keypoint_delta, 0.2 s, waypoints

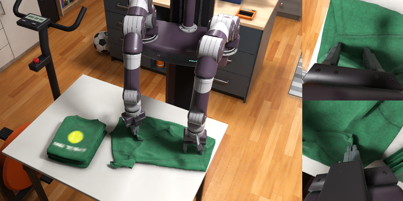R -91 1141 993, 1 100 1, -86 1 -50, 2. L 168 1169 898, 0 100 1, -99 0 10, 60. Base. Camera 1984, -1 69 72, 100 1 0

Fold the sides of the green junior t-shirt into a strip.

R487510496495500496501500504 L499502500502500501502499499 B501500501
